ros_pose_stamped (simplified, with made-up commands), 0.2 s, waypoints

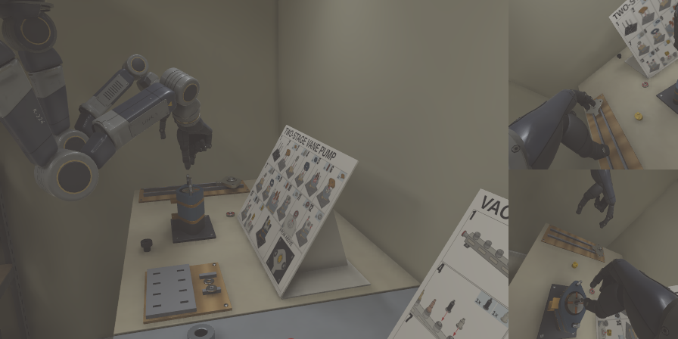R 447 97 1039, -4 5 -100, 36 93 3, 12, tips 15 28 125, 15 66 126, 6 43 74, -10 40 66, -22 39 60. L 433 343 1068, 1 -1 -100, -100 0 -1, 81, tips 15 1 124, 24 -95 125, 6 -95 125, -10 -41 66, -21 -39 60. Base. Camera 383 -959 1308, 21 94 -27, 97 -22 -2
right_pose: {position: {x: 0.4467, y: 0.0967, z: 1.0386}, orientation: {x: -0.184, y: -0.982, z: -0.019, w: 0.023}}
right_gripper: {position: 0.0120}
right_thumb: {thumb_x: 0.0147, thumb_y: 0.0278, thumb_z: 0.1247}
right_index: {index_x: 0.0149, index_y: 0.0661, index_z: 0.1255}
right_middle: {middle_x: 0.0063, middle_y: 0.0434, middle_z: 0.0739}
right_ring: {ring_x: -0.0100, ring_y: 0.0403, ring_z: 0.0661}
right_little: {little_x: -0.0216, little_y: 0.0387, little_z: 0.0597}
left_pose: {position: {x: 0.4334, y: 0.3432, z: 1.0682}, orientation: {x: 0.707, y: -0.707, z: 0.004, w: 0.000}}
left_gripper: {position: 0.0809}
left_thumb: {thumb_x: 0.0152, thumb_y: 0.0011, thumb_z: 0.1240}
left_index: {index_x: 0.0242, index_y: -0.0950, index_z: 0.1254}
left_middle: {middle_x: 0.0063, middle_y: -0.0945, middle_z: 0.1252}
left_ring: {ring_x: -0.0096, ring_y: -0.0406, ring_z: 0.0658}
left_little: {little_x: -0.0211, little_y: -0.0393, little_z: 0.0597}
base: {forward: 0.0000, left: 0.0000, turn_left: 0.000}

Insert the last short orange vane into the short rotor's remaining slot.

right_pose: {position: {x: 0.4400, y: 0.0988, z: 1.0390}, orientation: {x: -0.265, y: -0.964, z: -0.010, w: 0.024}}
right_gripper: {position: 0.0164}
right_thumb: {thumb_x: 0.0147, thumb_y: 0.0248, thumb_z: 0.1248}
right_index: {index_x: 0.0149, index_y: 0.0681, index_z: 0.1256}
right_middle: {middle_x: 0.0063, middle_y: 0.0432, middle_z: 0.0738}
right_ring: {ring_x: -0.0100, ring_y: 0.0403, ring_z: 0.0655}
right_little: {little_x: -0.0214, little_y: 0.0387, little_z: 0.0597}
left_pose: {position: {x: 0.4336, y: 0.3433, z: 1.0681}, orientation: {x: 0.707, y: -0.707, z: 0.004, w: 0.000}}
left_gripper: {position: 0.0808}
left_thumb: {thumb_x: 0.0152, thumb_y: 0.0008, thumb_z: 0.1238}
left_index: {index_x: 0.0243, index_y: -0.0948, index_z: 0.1254}
left_middle: {middle_x: 0.0063, middle_y: -0.0943, middle_z: 0.1252}
left_ring: {ring_x: -0.0096, ring_y: -0.0406, ring_z: 0.0653}
left_little: {little_x: -0.0209, little_y: -0.0387, little_z: 0.0597}
